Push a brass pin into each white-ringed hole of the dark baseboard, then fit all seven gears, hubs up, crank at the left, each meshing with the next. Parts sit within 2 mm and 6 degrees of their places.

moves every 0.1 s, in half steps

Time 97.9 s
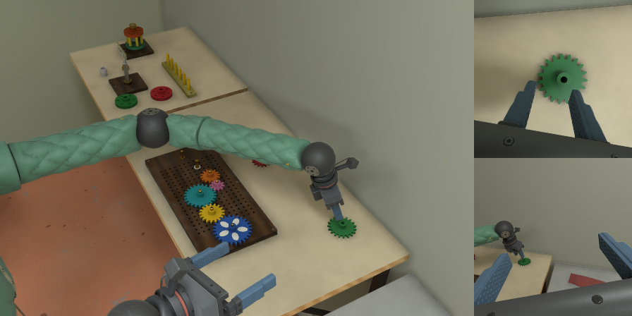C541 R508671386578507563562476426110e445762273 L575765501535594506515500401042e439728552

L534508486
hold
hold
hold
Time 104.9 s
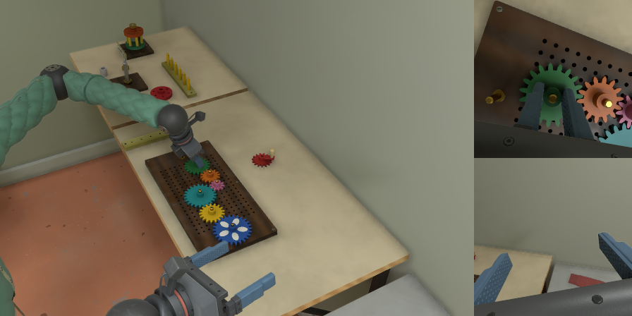C541 R507671386578507563562475426110e444762272 L473769558528593521558501418031e353732616

hold
L498484500
L498460500
L514444504500508500513
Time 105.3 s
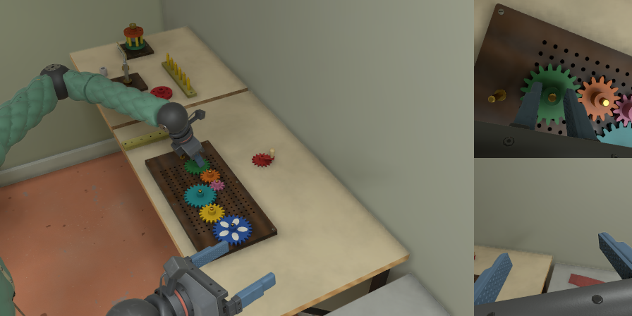C541 R507671386578507563562475426110e444762272 L473766558528593521558501418029e353731616

L541444511500520500500e529482495
L565460515500530500500
L572478518500536500500
L574490518500540500500
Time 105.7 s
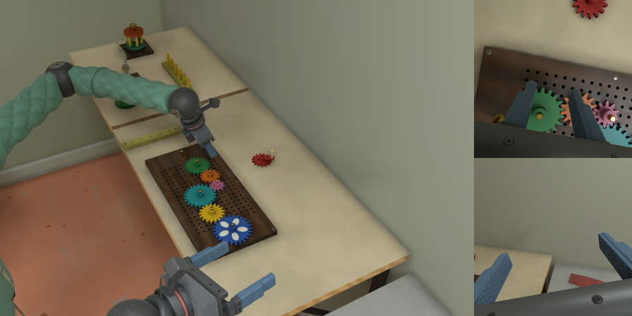C541 R507671386578507563562475426110e445762273 L485758561532594515541501409042e359728614

L572496520500540500500
L572496518500540500500
L570496518498540500500
L572496518498540500500
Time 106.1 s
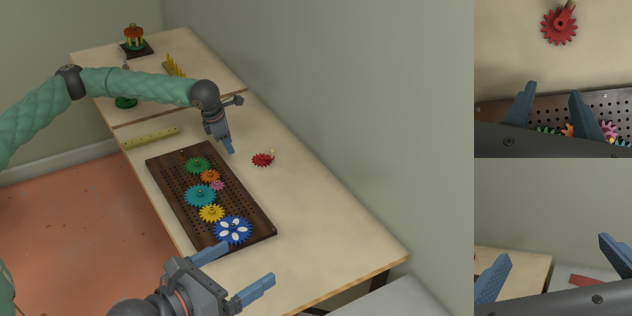C541 R507671386578507563562475426110e444762273 L500758565534594505514501401042e367729612

L574496518500540500500e555504478
L573496516500538500500e561498475
L574496518500540498500
L566500518500532498500
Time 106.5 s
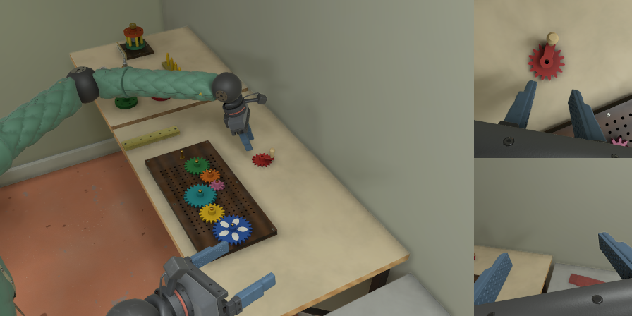C541 R507671386578507563562475426110e445762273 L516758569533594495486500401042e378729607

L557502514500522498500
L537504510500512500500
L515502506
hold
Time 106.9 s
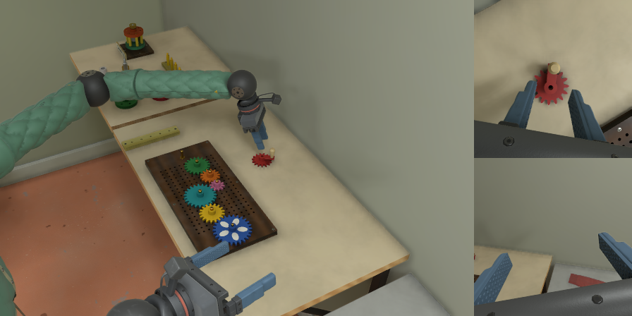C541 R507671386578507563562475426110e445762273 L524759571532594491475500403042e385730604

hold
hold
L500518498500502500495
L504540496
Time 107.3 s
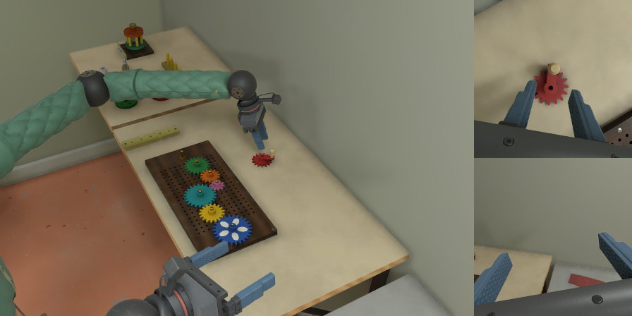C541 R507671386578507563562475426110e444762272 L525760570533594491474500403037e385730604

L502558496
L498560500
L496548502500500498500
L496532502
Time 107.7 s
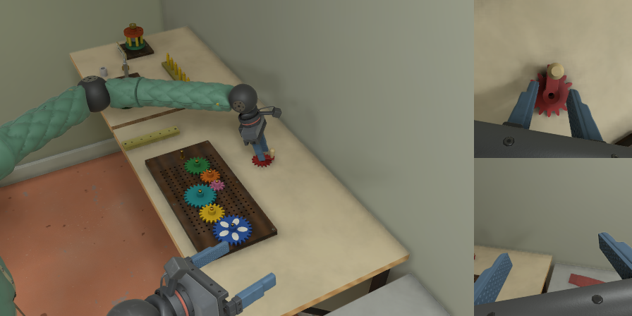C541 R507671386578507563562475426110e445762273 L525772570532594491474500403037e384735604

L498514500
hold
hold
hold
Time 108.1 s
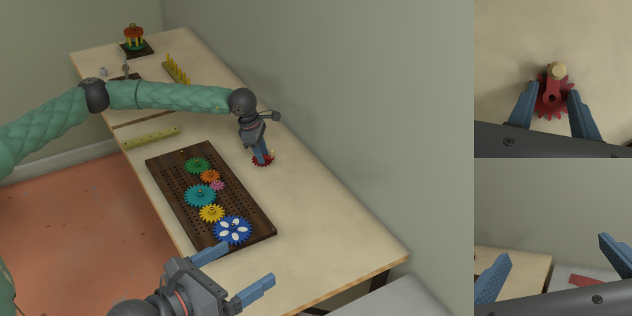C541 R507671386578507563562475426110e444762272 L525774570533594491474500403037e384736604

L498496500500500500463
hold
hold
hold
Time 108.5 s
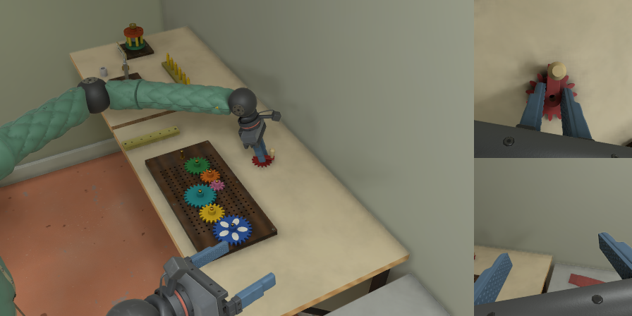C541 R507671386578507563562475426110e445762273 L525774570533594491474500403020e384736604

L498492502
L496472502500498500500
L496448502500494500500
L490434501500482500500
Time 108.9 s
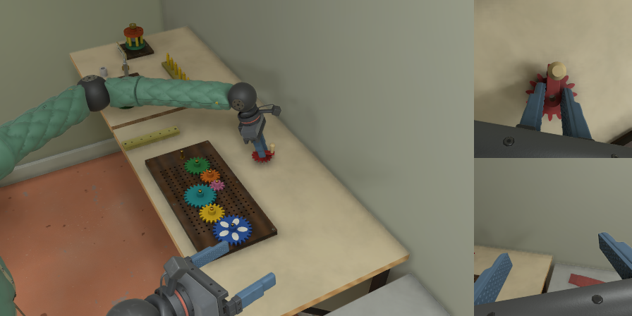C541 R507671386578507563562475426110e444762272 L525767570533594492477500403020e384734604

L482440502500470500500
L475452503500462500500
L472464503500460500500
L466474502500458500500
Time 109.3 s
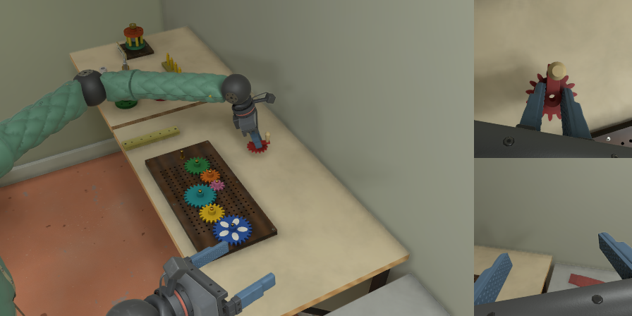C541 R507671386578507563562475426110e444762272 L520759570534594501504500400020e382730605

L459480503500460500500
L457486503500460500500e487490507
L458490501500460500500
L458494501500460500500
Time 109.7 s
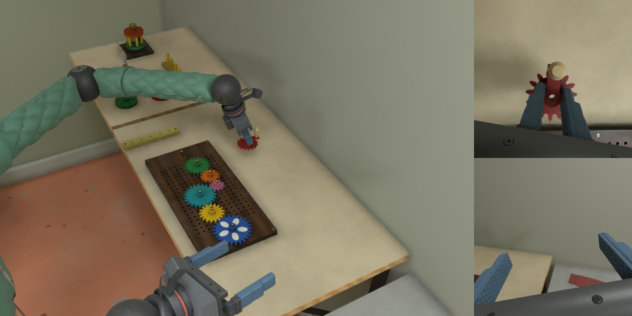C541 R507671386578507563562475426110e444762272 L512756571532594511532500405020e378727608

L456496501500460500500
L456496501500460500500
L453496503500460502500
L453496503500460502500
